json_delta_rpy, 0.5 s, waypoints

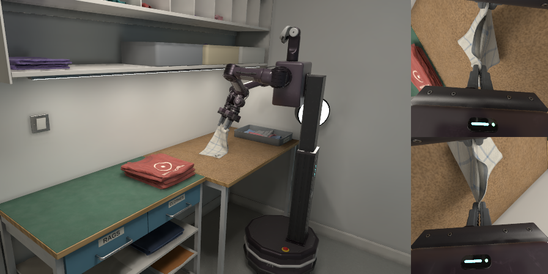R 544 -24 980, 28 34 -90, 57 70 44, 3. L 458 48 980, 29 33 -90, -57 -70 -44, 4. Base. Camera -401 1974 1517, 45 -85 -28, -88 -48 3

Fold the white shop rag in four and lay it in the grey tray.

{"right": {"position": {"x": 2.7, "y": -5.9, "z": 33.5}, "rotation": {"roll": 5.7, "pitch": -6.1, "yaw": -12.6}, "grip": 0.01}, "left": {"position": {"x": 22.4, "y": 9.7, "z": 33.4}, "rotation": {"roll": 6.1, "pitch": -6.0, "yaw": -12.7}, "grip": 0.03}, "base": {"forward": 0.0, "left": 0.1, "turn_left": 0.0}}
